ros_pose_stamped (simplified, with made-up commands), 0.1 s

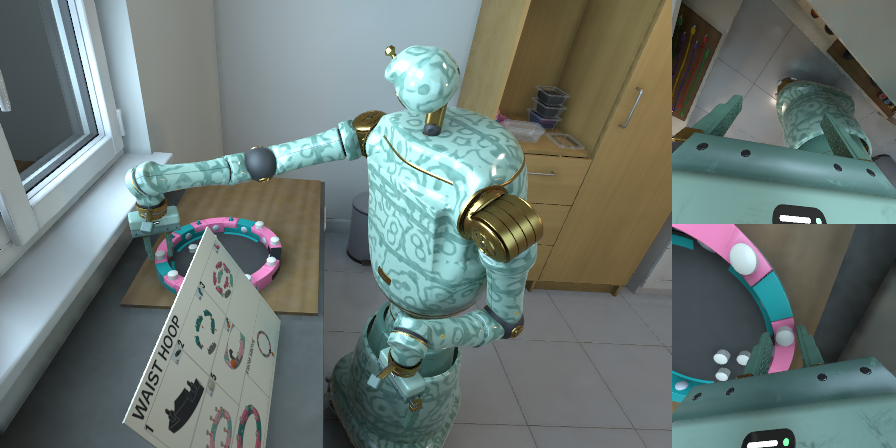R 663 -286 844, 0 0 -100, 100 -1 0, 36. L 254 237 690, 0 0 -100, 0 -100 0, 110. Base. Camera 697 665 1533, -42 -73 -54, -89 45 8
right_pose: {position: {x: 0.6628, y: -0.2859, z: 0.8436}, orientation: {x: -0.712, y: -0.702, z: -0.002, w: 0.001}}
right_gripper: {position: 0.0356}
left_pose: {position: {x: 0.2539, y: 0.2367, z: 0.6896}, orientation: {x: 1.000, y: 0.000, z: -0.002, w: 0.000}}
left_gripper: {position: 0.1100}
base: {forward: 0.0000, left: 0.0000, turn_left: 0.000}

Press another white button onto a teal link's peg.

right_pose: {position: {x: 0.6568, y: -0.2891, z: 0.8602}, orientation: {x: -0.698, y: -0.716, z: -0.002, w: 0.001}}
right_gripper: {position: 0.0436}
left_pose: {position: {x: 0.2539, y: 0.2366, z: 0.6897}, orientation: {x: 1.000, y: 0.000, z: -0.002, w: 0.000}}
base: {forward: 0.0001, left: 0.0001, turn_left: 0.000}
